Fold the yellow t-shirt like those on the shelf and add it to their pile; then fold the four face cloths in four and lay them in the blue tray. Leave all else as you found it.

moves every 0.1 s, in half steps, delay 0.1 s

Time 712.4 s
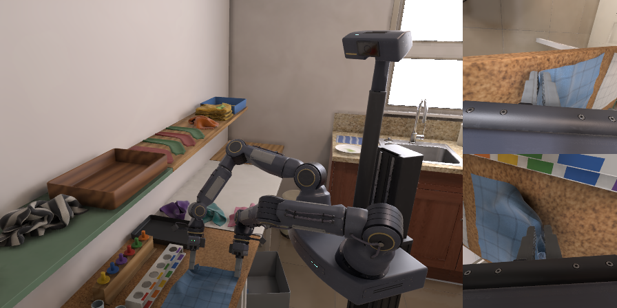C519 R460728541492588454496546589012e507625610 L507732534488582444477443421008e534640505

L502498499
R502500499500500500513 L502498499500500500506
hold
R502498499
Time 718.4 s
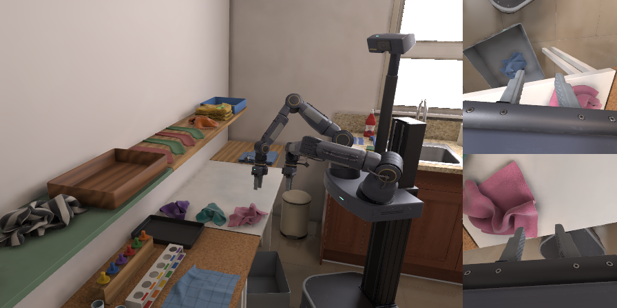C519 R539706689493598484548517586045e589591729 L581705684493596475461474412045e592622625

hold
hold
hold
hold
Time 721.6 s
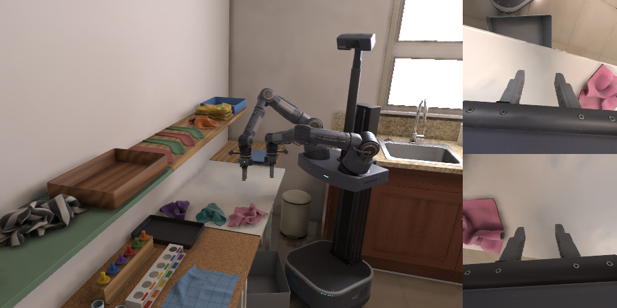C519 R521701720498599484526515595045e556587773 L563704726496597478490477403045e593619670

R520440517506538493500 L515474463517518519497
R519442518506538493500 L513476464515518520500
R519442518506538493500 L511476465515518520500
R519442518507538495500 L513476464514518518500
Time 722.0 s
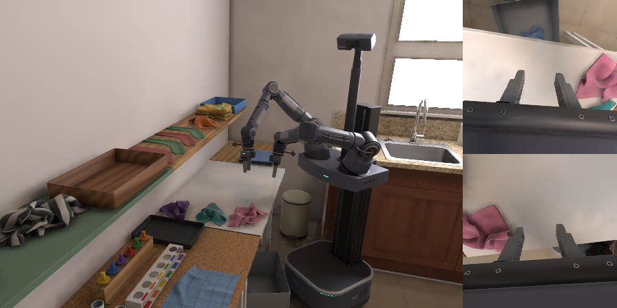C519 R525691723499599488548511587048e564578773 L565700719482598489481485403045e597612654

R520440517507538495500 L515474463517518519500
R520442517506538493500 L514474466517516519500
R520442517506538493500 L513474464517518519500
R521442519508538492503 L514474466514518518500
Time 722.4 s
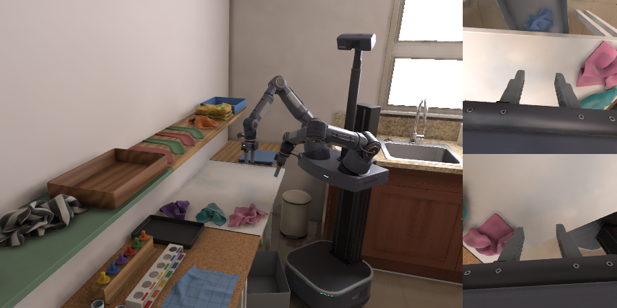C519 R529678728501600493573504568048e573570774 L567694711467594505469494405042e604607638

R521442519506536493500 L516474465515518520500e548494423
R518446521500536496500 L516474465517518519500e553498421
R514448527495536498500 L516474465517518519500e557502424
R513450529493534499500 L509478476517520519497
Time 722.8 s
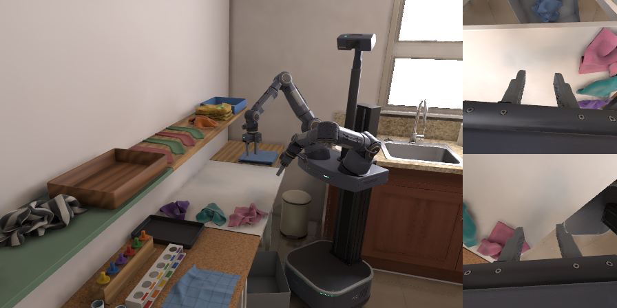C519 R532668731503600494586501550051e581564777 L569689705457589518459499409042e615606623

R512450532492534497500 L504488490516522517497
R511450530490534498500 L501492497516522517500
R511448530491536499500 L499492498516522517500
R513450529491534499500 L501490497518522516500
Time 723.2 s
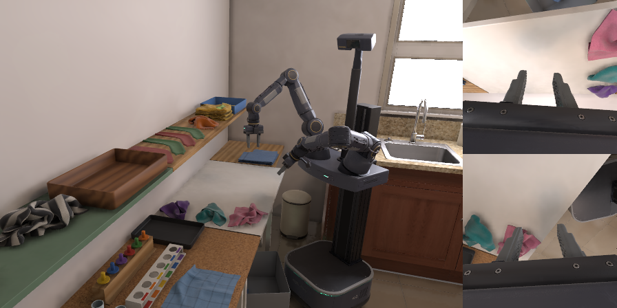C519 R533658738501599487596502528051e592560782 L570687703451580535445503416039e623609613

R513450529492534497500 L500490496518522516500e540530457
R511450530492536497500 L500490496516522517500
R508450529493534499500 L501490497516522517500
R511450530491534499500 L503490497518522516500
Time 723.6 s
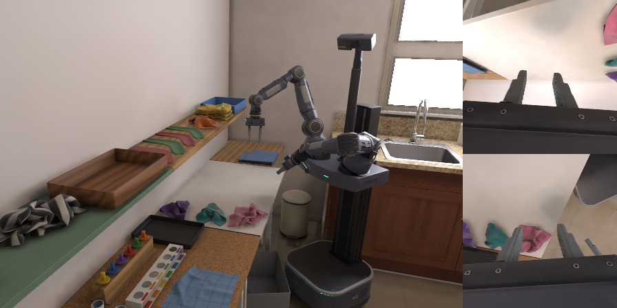C519 R535648744499598481600502503051e603557784 L570685702449569552432505427039e630614605

R511450530491534499500 L503490497518522516500
R511452530491534499500 L503490497516522517500
R508450534491534499500 L504490498516522517500
R500444552492534501500 L503488497519522518500
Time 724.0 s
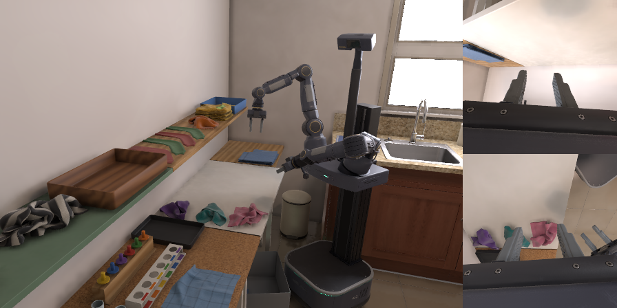C519 R537638750494597476598501478051e613555785 L570683701451556567421505439039e635613603

R493438570491534504500 L505488496519522518500
R491434580491534508500 L505488496516522517500
R491434582491532508500 L506490498515522515500
R490432583491532508500 L504492498511514511500
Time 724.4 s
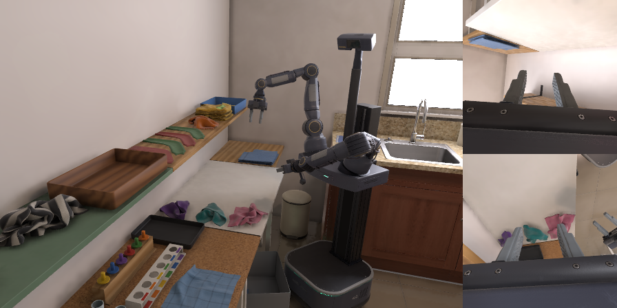C519 R535624766482594472588503453051e623554785 L571681700458540582411501454039e635612603

R488434583491532508500
R490434583491534508500
R490434585491534508500
R489432585491534508500
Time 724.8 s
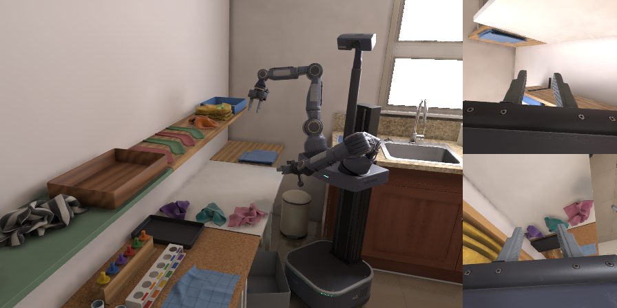C519 R533612781472591471576503436051e627553784 L571680700459537584410500456039e635612603

R489432585491534508500
R490434583491532508500
R490432585491534508500
R491432586491534508500
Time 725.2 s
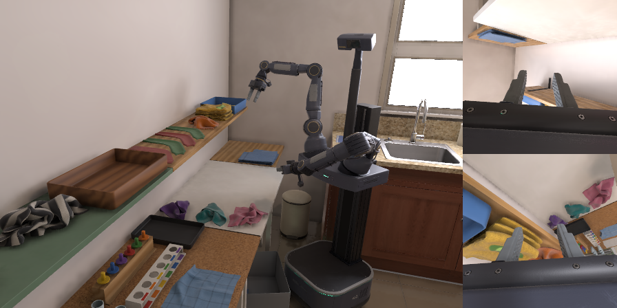C519 R530598798460587473559502419051e625553783 L571680700459537583410500456039e635612603

R488436583491532508500
R473458579495526504500
R454482572500522500500
R446496567501518497500
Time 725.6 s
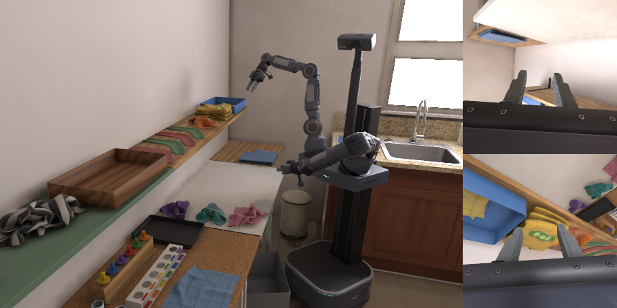C519 R526588815451584478541500409051e615554784 L571680700459537583410500456039e635612603

R444498567501518497500
R446496567501516497500
R446496567501518497500
R446496567502518499500
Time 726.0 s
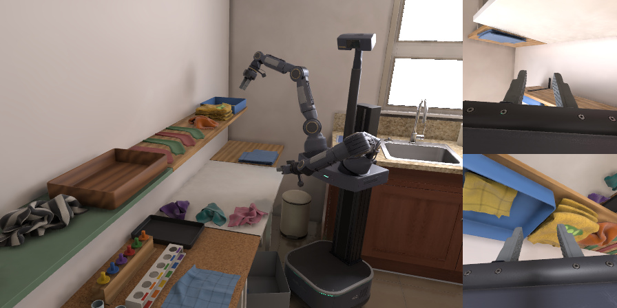C519 R513587830451586485528499404051e597560789 L571681700459537583410500456039e635612603

R449494563502516499500
R468496542502510499500
hold
hold
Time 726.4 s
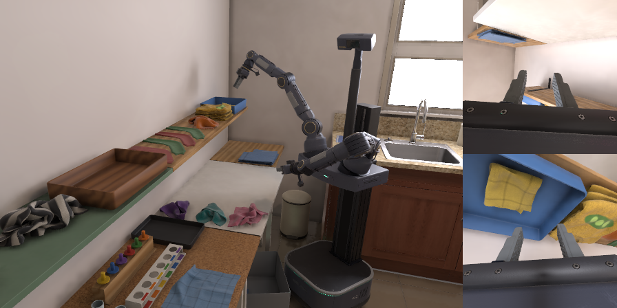C519 R505587839451587489521500402051e584569795 L570681700459537583410500456039e635612603

hold
hold
hold
hold
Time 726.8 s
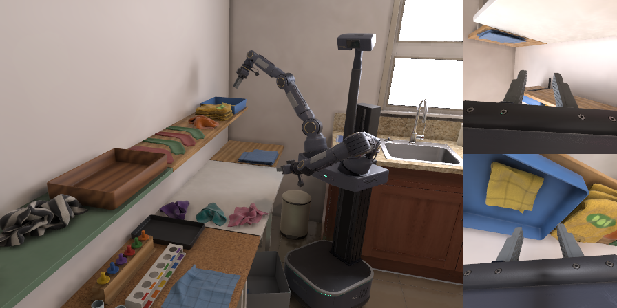C519 R505587839451587490521500402051e585569795 L571680700459537583410500456039e635612603

R503498501 L503498501
hold
hold
L502500499
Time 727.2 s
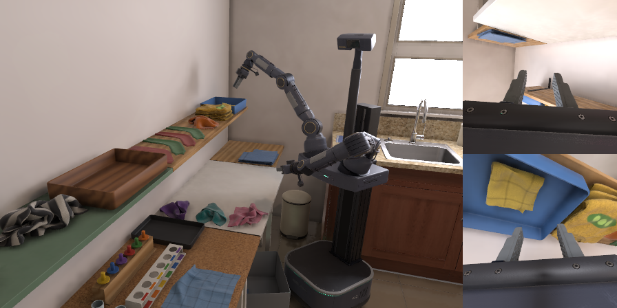C519 R505587839451587490521500402051e584569795 L571680700459537583410500456039e635612603

hold
R498502501500508500500
R490514502499522498500
R483524505499534498497
R481528506498540496500
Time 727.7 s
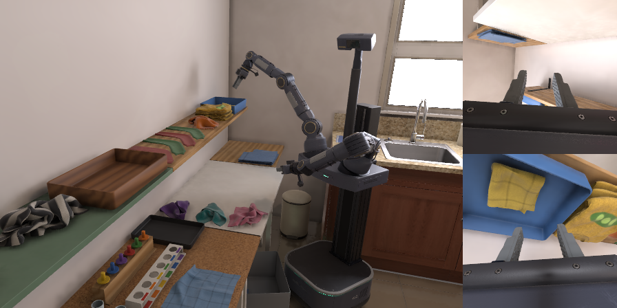C519 R503590840451587495508499400051e585568793 L570681700459537583410500456039e635612603

R480526509498540496500
R480526509501540497500
R482526508501538497500
R481526506499538498500
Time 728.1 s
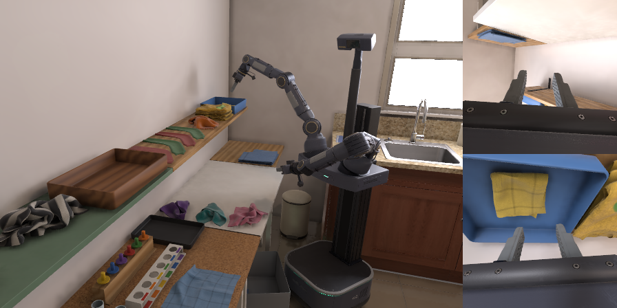C519 R498595841453588507483499401048e583567789 L570681700459537583410500456039e635612603

R482526508499538498500
R481528506498538496500
R483526505498538496500
R483526505499538498500
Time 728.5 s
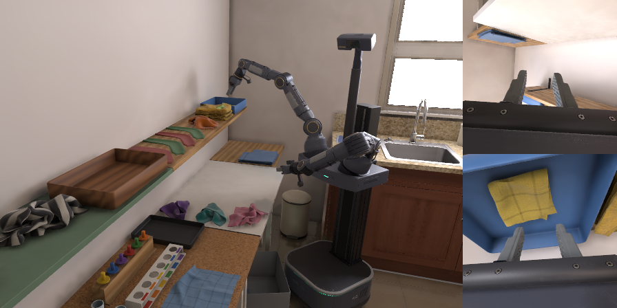C519 R494601843459589518457499410048e578569787 L570681700459537583410500456039e635612603

R483526505499540498497
R483526507499540498497
R483528505498538496500
R484526504498536496500
